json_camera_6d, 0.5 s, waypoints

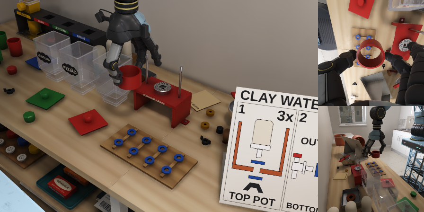R -85 -99 968, -2 80 60, 59 -47 66, 64, tips 0 -46 176, 30 95 176, 0 42 178, -30 99 175. Camera 728, 2 -80 -59
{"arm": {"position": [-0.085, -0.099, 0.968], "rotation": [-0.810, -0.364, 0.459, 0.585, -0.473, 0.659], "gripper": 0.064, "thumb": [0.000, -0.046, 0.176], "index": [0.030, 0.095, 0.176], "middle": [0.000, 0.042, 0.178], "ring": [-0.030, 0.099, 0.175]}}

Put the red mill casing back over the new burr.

{"arm": {"position": [0.005, -0.139, 1.062], "rotation": [-0.812, -0.360, 0.460, 0.584, -0.478, 0.656], "gripper": 0.050, "thumb": [0.000, -0.030, 0.174], "index": [0.030, 0.094, 0.176], "middle": [0.000, 0.017, 0.173], "ring": [-0.030, 0.099, 0.175]}}
